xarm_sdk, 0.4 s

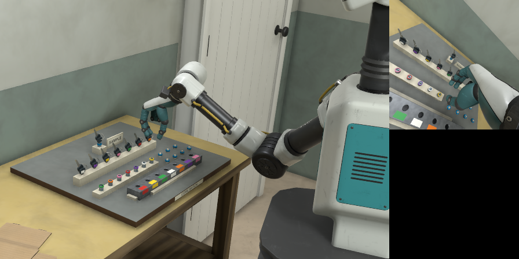R 564 -421 135, 0 0 -100, 96 -28 0, 24, tips 15 26 125, 24 65 126, 6 65 126, -10 40 66, -21 39 60. Base. Camera 79 1024 773, 23 -90 -38, -96 -28 9
arm.set_servo_cartesian([564.1, -421.1, 134.6, -179.9, 0.0, 74.0])
arm.set_gripper_position(213)
arm.move_thumb(15.2, 26.2, 124.5)
arm.move_index(23.9, 65.1, 125.8)
arm.move_middle(6.0, 65.4, 125.5)
arm.move_ring(-10.2, 39.9, 65.8)
arm.move_little(-21.0, 38.9, 59.9)
base.move(0.0, 0.0, 0.0)

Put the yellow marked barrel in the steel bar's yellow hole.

arm.set_servo_cartesian([564.4, -420.8, 95.2, -180.0, 0.0, 74.0])
arm.set_gripper_position(184)
arm.move_thumb(15.2, 29.2, 124.5)
arm.move_index(23.9, 65.1, 124.8)
arm.move_middle(6.0, 64.5, 125.5)
arm.move_ring(-10.3, 40.0, 65.7)
arm.move_little(-20.6, 38.9, 59.7)
